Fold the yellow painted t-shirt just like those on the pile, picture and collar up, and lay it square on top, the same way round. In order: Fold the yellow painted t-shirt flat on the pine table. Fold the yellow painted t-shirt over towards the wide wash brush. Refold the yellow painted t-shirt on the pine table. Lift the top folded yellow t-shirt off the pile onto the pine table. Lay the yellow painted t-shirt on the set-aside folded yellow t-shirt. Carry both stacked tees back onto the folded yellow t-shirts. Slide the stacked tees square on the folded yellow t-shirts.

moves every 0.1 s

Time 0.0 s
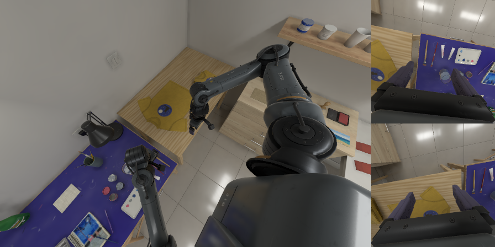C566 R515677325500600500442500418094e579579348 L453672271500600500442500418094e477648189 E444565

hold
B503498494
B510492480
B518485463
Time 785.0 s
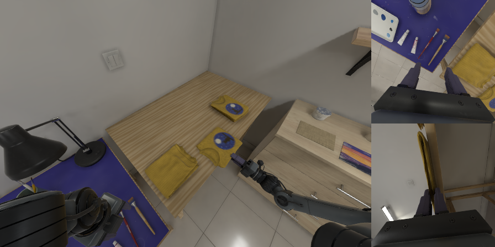C551 R564666327429500571500600500013e643604242 L446624254500600500538500593060e393530208 E470550

hold
R500501500
R500501500
hold
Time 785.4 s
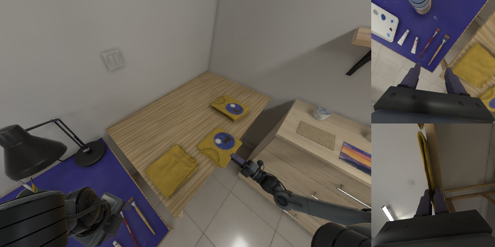C551 R564666327429499571499600501013e643605242 L446624254500600500538500593060e393530208 E470550

hold
hold
R500501500
R499501499
hold
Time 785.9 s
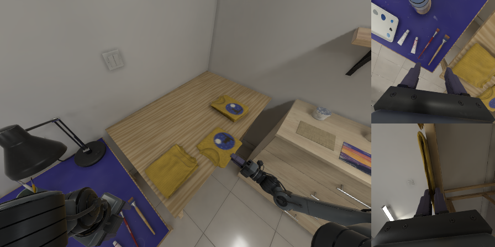C551 R564666327430499571499600501013e643605241 L446624254500600500538500593060e393530208 E470550

hold
hold
R500501500499500500510
R500500500499500500509
hold
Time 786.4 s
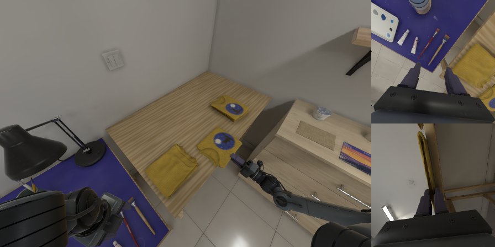C551 R564666327430499571499600501013e643606241 L446624254500600500538500593060e393530208 E470550

hold
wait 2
R500500500500500500510
hold
R500499500
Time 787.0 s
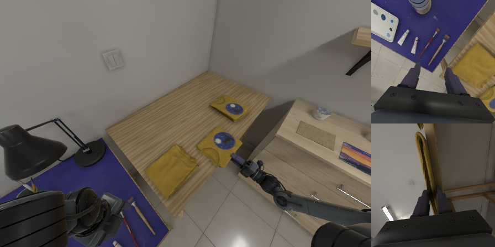C551 R564666327430499571499600500022e643605241 L446624254500600500538500593060e393530208 E470550

hold
R500500500
hold
R500500500500500500514
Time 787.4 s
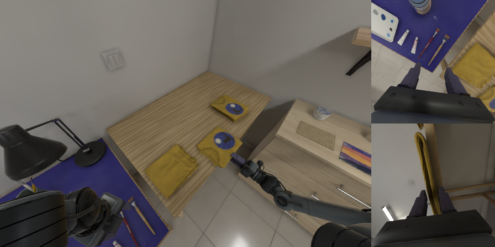C551 R564666327430499571499600500032e643605242 L446624254500600500538500593060e393530208 E470550

hold
hold
hold
R500500499
R501500498
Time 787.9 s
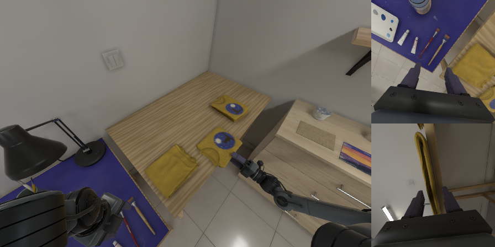C551 R564666326430499571499600500046e643605241 L446624254500600500538500593060e393530208 E470550

R504500496
R506499494
R508500493
R510500491
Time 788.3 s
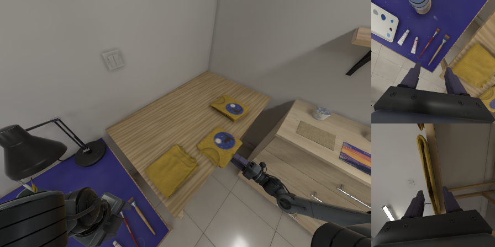C551 R567666323430500571499600500046e644603240 L446624254500600500538500593060e393530208 E470550

R510500491
R509499491
R506499494
hold
